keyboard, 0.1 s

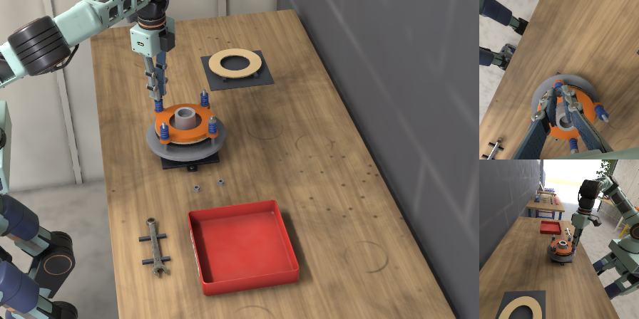R -207 1082 1611, -1 100 1, 53 0 85, 13. Base. Camera 1231, 0 63 78, 100 1 0

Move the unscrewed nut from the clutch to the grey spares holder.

> r5 x10
